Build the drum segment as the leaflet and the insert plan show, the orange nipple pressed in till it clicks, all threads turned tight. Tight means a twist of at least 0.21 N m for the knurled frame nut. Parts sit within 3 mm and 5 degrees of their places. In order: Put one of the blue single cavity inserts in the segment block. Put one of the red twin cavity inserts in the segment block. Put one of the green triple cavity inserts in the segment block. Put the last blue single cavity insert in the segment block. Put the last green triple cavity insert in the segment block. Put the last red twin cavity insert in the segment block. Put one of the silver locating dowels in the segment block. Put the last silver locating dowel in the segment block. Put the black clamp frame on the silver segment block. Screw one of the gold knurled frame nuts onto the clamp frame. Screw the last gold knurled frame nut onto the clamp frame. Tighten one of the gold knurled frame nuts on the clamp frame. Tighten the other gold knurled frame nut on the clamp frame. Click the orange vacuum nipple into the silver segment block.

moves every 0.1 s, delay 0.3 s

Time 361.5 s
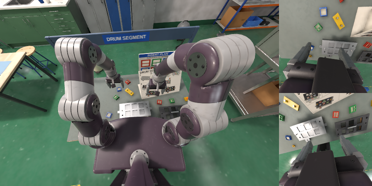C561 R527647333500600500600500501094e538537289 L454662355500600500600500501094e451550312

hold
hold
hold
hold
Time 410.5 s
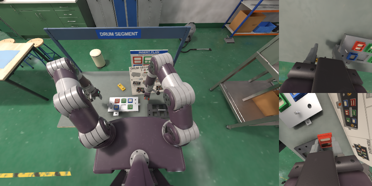C561 R514701351500600500523500597040e519578329 L404700348500600500600500501050e417578323

R438499475499492501500
R438500476500492501500
R441501477500492502500
R448503479500493501500
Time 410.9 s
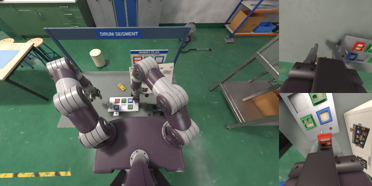C561 R485700341501600500509500600040e501579319 L404700348500600500600500501050e418578323

R464512485499495501500
R479521491
R492522496
R499516498500499501500
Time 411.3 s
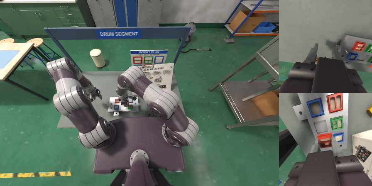C561 R466701334501600501500499600040e490585312 L404700348500600500600500501050e418578323

R501509499
hold
hold
hold
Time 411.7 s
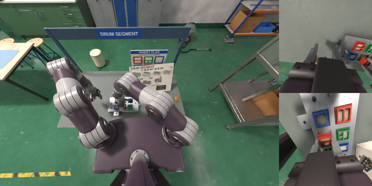C561 R462709333500600500498500600040e487592312 L404700348500600500600500501050e418578323

hold
R500500499
R500502499501501500500
R500503499
R500503500
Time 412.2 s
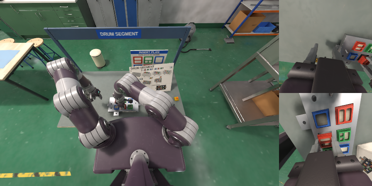C561 R462710333500600500499500600040e487592312 L404700348500600500600500501050e418578323

R500503500
R501503499
R502503499
R501503499
